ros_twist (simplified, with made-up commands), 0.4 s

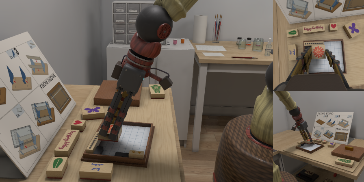R 513 155 875, 36 -2 -93, -5 -100 0, 52. Camera 388 786 1216, 9 -93 -36, -99 -11 1

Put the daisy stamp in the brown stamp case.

twist: {linear: {x: 0.002, y: 0.000, z: -0.033}, angular: {x: 0.00, y: 0.00, z: 0.00}}
gripper: {position: 0.045}
